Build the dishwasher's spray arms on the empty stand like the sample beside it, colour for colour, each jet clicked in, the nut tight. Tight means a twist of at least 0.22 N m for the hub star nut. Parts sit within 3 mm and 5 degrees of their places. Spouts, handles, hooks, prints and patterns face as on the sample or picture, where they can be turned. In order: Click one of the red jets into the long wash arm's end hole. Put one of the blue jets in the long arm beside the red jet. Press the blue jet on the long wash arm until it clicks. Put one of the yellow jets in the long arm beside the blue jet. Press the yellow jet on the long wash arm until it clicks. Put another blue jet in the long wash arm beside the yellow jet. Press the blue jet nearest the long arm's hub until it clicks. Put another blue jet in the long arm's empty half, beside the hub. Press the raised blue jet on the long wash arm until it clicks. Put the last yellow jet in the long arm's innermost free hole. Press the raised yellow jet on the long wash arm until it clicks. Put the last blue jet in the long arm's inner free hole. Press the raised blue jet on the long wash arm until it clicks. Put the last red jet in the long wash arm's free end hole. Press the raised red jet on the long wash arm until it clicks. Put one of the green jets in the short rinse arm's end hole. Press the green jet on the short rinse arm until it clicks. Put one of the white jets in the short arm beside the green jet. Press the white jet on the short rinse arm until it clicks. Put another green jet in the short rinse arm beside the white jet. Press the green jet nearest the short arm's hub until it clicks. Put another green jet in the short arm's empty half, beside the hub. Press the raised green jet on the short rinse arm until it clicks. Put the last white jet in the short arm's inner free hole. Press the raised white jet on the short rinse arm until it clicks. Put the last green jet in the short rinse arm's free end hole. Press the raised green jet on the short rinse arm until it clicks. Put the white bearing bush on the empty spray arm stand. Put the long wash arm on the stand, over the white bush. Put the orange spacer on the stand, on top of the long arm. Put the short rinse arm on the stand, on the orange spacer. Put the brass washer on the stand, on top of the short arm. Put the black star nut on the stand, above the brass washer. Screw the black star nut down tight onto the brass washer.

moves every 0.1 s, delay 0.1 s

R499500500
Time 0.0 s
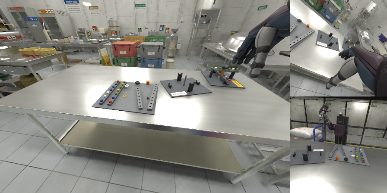C536 R561520308501600500534500594081t513490603i518589604m503590605r489590602l476588586e584494228 E520536

B501499502
B503498509
B505496518
B508494527
B511492536
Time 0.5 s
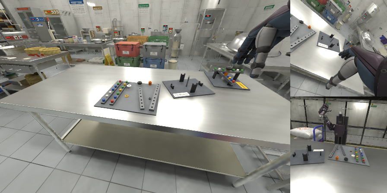C536 R561520308501600500534500594081t513490603i518589604m503590605r489590602l476588586e584494227 E520536

B513491545
B515489552
B517488558
B519487565
B521486570
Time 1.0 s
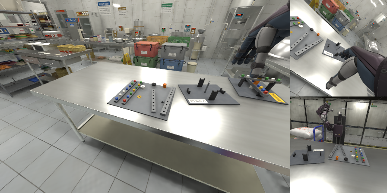C536 R561520308501600500534500594081t513490603i518589604m503590605r489590602l476588586e583494225 E520536

B523485573
B524484577
B524484580
B524483582
B524483582
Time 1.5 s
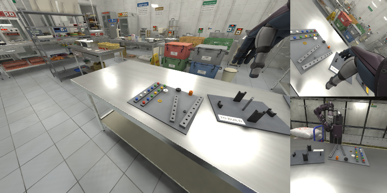C536 R561521308501600500534500594081t513490603i518589604m503590605r489590602l476588586e583494225 E520536

B524484581
B524484579
B523485575
B522485572
B521486569
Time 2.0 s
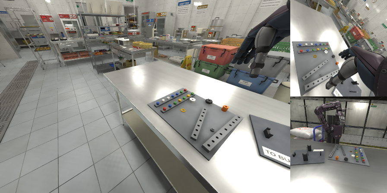C536 R561521308501600500534500594081t513490603i518589604m503590605r489590602l476588586e583494225 E520536

B519487562
B516489555
B514490548
B512491541
B509493532
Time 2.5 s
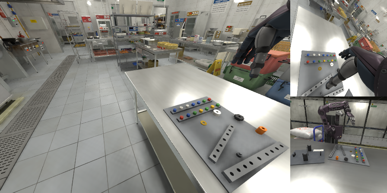C536 R561521308501600500534500594081t513490603i518589604m503590605r489590602l476588586e583494226 E520536

B507495524
B504497515
hold
hold
hold
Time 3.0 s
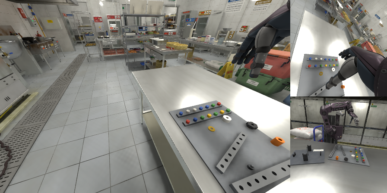C536 R561521308501600500534500594081t513490603i518589604m503590605r489590602l476588586e584494228 E520536

hold
hold
hold
hold
Re502497499
Re503494499
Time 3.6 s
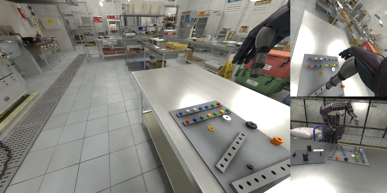C536 R561521308501600500534500594081t513490603i518589604m503590605r489590602l476588586e584494228 E520536

R499501500e504492499
Re504491499
Re504489499
Re505487499
Re506486500
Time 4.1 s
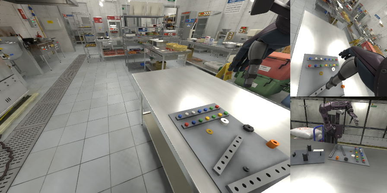C536 R561527308501600500534500594081t513490603i518589604m503590605r489590602l476588586e585496228 E520536

Re506484500
Re505483500
Re505483501
Re505483502
Re505483502
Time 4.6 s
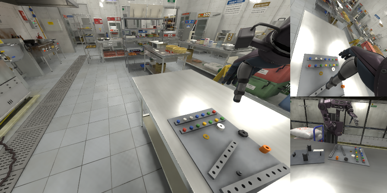C536 R561538308501600500534500594081t513490603i518589604m503590605r489590602l476588586e588499228 E520536

Re504483502
Re504483503
Re504483503
Re503482504
Re503484504
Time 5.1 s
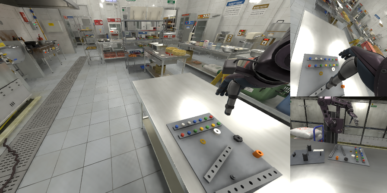C536 R561549308501600500534500594081t513490603i518589604m503590605r489590602l476588586e590501229 E520536

Re503487504
Re502490503
R499499500e501491503
Re501493502
hold
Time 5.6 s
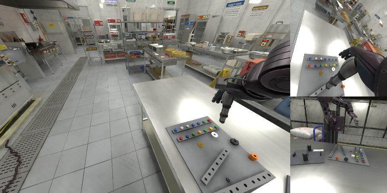C536 R561557308501600500534500594081t513490603i518589604m503590605r489590602l476588586e591501231 E520536

hold
hold
hold
E498500
E483502
E456505
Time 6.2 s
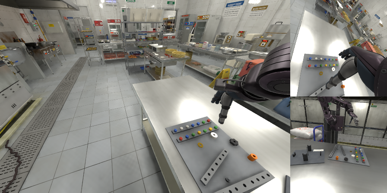C536 R561558309501600500533500594081t513490603i518589604m503590605r489590602l476588586e591501232 E520536

E423509
E392512
E368514
E354516
E350516
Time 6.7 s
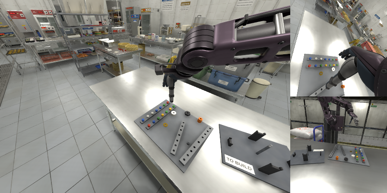C540 R515556328501600500484500599081t513490603i518589604m503590605r489590602l476588586e578500275 E491539

E357516
E376514
E404511
E438507
hold
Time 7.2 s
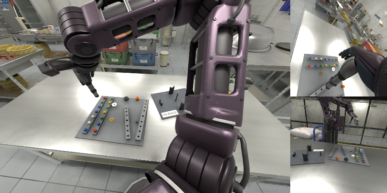C544 R447555315500600500425500567081t513490603i518589604m503590605r489590602l476588586e530498314 E452544

hold
hold
hold
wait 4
Ri501500500r500489501l500497502
Rm501500500r500467495l501480506
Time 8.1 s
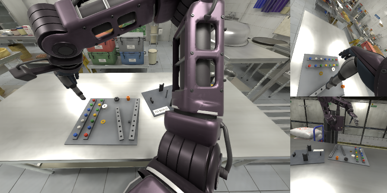C544 R441554311500600501421500561081t513490603i518589604m503590605r489590602l476588586e524498316 E448544

Ri502500500m502500500r501448473l505453495
Rr502456458l506449471
Rr502478460l504467461
Rr501496478l501491470
Rl500500489
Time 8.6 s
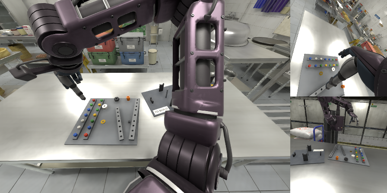C544 R441554311500600501421500561081t513490603i520589604m505590605r491533560l482532558e524498316 E448544

Rr500500498
R499500498r500500499l501500498
R498501498500498498500r500500499
R497504498501494496500
R495507497501489494500l500500499e491506508
R493510497501485491500e486510512
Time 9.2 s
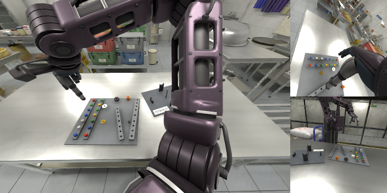C544 R441555310503600501418502558081t513489603i520589604m505590605r492534556l482532551e523498316 E448544

R492513497501482489500e483514514
R491516496501478489500e482518515
R491517495500474489500e481521515
R490518495498471489500e480524516
R490521495497468489500e479529517
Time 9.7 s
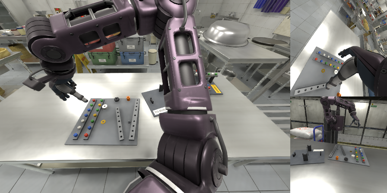C544 R437563309521598507405518525081t513489603i520589604m505590605r492534556l482532551e514506323 E448544

R490522496496466491500e479532516
R491523496495465493500e481535516
R492524497493464495500e482536514
R492525497492464498500e484539513
R492525498490464501500e487540511
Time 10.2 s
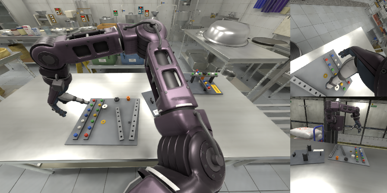C544 R432575307529594515412533464081t513489603i520589604m505590605r492534556l482532551e503523331 E448544

R493525499489466504500e490540509
R495524499489470506500e493537507
R496524499489473507500e494535505
R496522500490476508500e495531503
R497520500491480509500e497528502
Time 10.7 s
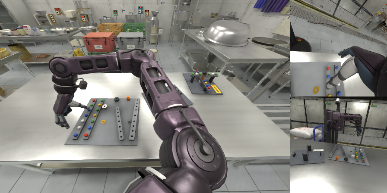C545 R429588307515598509447516417081t513489603i520589604m505590605r492534556l482532551e497543335 E448544

R498516500492484509500e501526502
R499513499493488508500
R499510499495491506500
R500506499498495504500
R500502499499498501500
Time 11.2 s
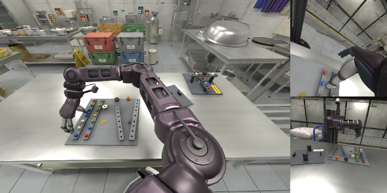C545 R427597307500600497471497404081t513489603i520589604m505590605r492534556l482532551e497556336 E448544

R500500499500499500500
hold
hold
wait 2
R500499498
R500499497
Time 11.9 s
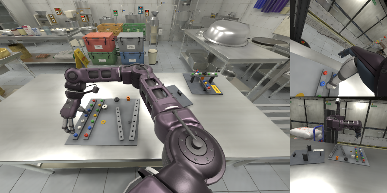C545 R427597307499600496473496404081t513489603i520589604m505590605r492534556l482532551e497556336 E448544

hold
hold
R500504498t500502501i500498501m500498500
R499509498t500512501i500485501m500488500e501501500
R498512498i500486501e500499500
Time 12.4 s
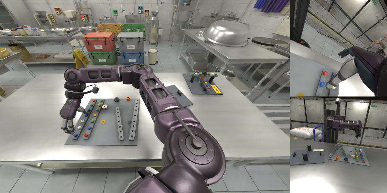C545 R427598306499600496473496404081t513490603i520589604m505589605r492534556l482532551e496557336 E448544

R497512498t500513500i500489500m500488500e498501499
R497512498t500511500i500491499m500488500e499503499
R498513498t500513500i500489500m500488500
R498514497t500514500i500489500m500488500
R498513497t500512500i500490500m500488500
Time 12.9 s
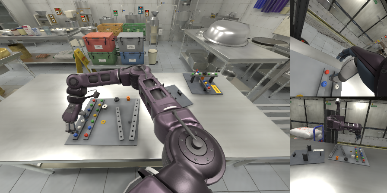C545 R426604306499600496473496404048t513509605i520568605m505570605r492534556l482532551e495557335 E448544

R498513497t501513498i500494499m500494498r500500499l500500499
R498513498t500501500i500496500m500496500
R497512498t501509498i500494499m500494499
R498513498t502524491i499486496m500486496r500500498l500501498
R498513498t500506499i500497499m500497499r500500501l500501500
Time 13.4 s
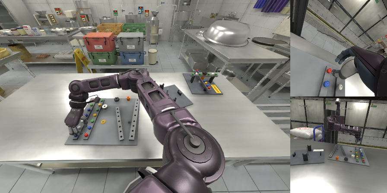C545 R424612305499600496473496404024t513522604i520558605m505558605r492534555l482532550e493561334 E448544

R498513498t499491502i500505501m500504501r500500501l500500501
R498511498m500508503
R498509498
R499506498
hold
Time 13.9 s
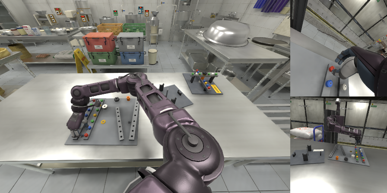C545 R423618305499600496473496404023t513522604i520558605m505558605r492534555l482533550e492565333 E448544

hold
hold
R500505499
R499511499
R499513499e499505498
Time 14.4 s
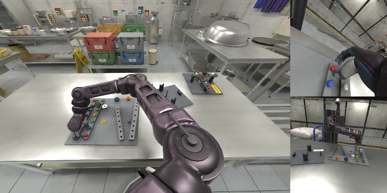C545 R423620305499600496473496404025t513520604i520558605m505558605r492534555l482533550e492566333 E448544

R500511498e499503499
R500507498e501500500
Re501501500
hold
hold
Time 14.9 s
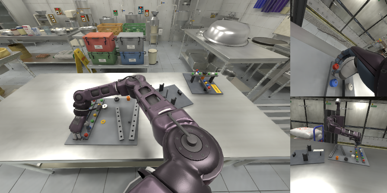C545 R423624305499600496473496404025t513520604i520558605m505558605r492534555l482533550e491567333 E448544

Rt500504500i500496500m500495500
hold
Rt500504500m500495500
Rt500503500i500496500m500495500
Rt500503500i500496500m500495500
Rt500503500i500496500m500495500
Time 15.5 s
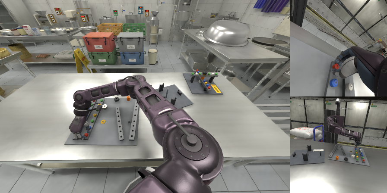C545 R423624305499600496473496404016t513525604i520554605m505552605r492534555l482533550e491567333 E448544

R500499499500501500500t500499500i500496500m500500499
Ri500496500m500500499
Ri500495500
Rt500506499i500499499m500496499
Rt501514497i499496498m500493498r500500498l501500498
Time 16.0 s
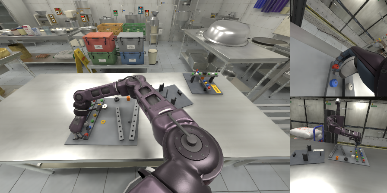C545 R423624305499600496473495404013t513524604i520549606m505551605r492534555l482533550e491567333 E448544

Rt501512497
Rt501512496i499494498m499493497r500500497
Rt501514495i499493497m499492496l501500498
R501499499t501515495m499491496r500500498
R502494499i498492497m500491496r500500498l501500498
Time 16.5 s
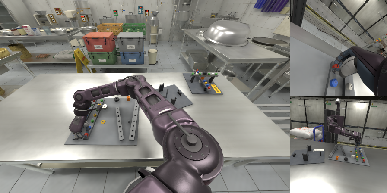C545 R423624305499600496472495404009t513527604i520549605m505550605r492534553l483533548e491567333 E448544

R505489499i498493498r500500498l500500498
R515489498t501515495r500500498l500500498
R527491498
R538494498r500500498l500500498
R546496498t501517494m499490495e543493511
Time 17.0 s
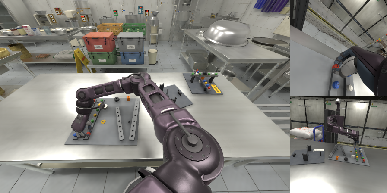C545 R429620305499600496472496404009t513527604i520548605m506549605r492533550l482533545e498565335 E448544

R549497498t501519493i498492497m499489495r500501498l500501499e547491509
R550497498t502521492i498491496m499488494
R550497497t502522491i498490496
R550498497r499501499l500501499
R551498498m499487494
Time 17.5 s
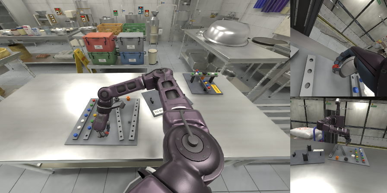C545 R454618304498600496472496404009t513527604i519548605m505549605r492534548l482534544e522562339 E448544

R550498498
R545497498
R538498498
R526499499
R516499499t501518493i499492497m499489494r500501499l500501500
